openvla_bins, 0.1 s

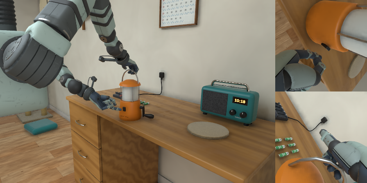R -40 -68 994, 12 90 43, 47 -43 77, 0, tips 54 80 67, 19 51 76, 4 52 80, -11 48 76. L -100 42 913, 92 -9 -39, -25 -89 -38, 0, tips 28 -66 79, 24 -93 102, 5 -34 53, -8 -32 50. Camera 1114, 0 -98 -22

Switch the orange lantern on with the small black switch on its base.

128 131 128 128 128 128 0 128 128 128 128 127 125 128 127 125 128 127 126 128 128 128 128 128 128 0 128 128 128 128 128 128 128 128 128 128 128 128
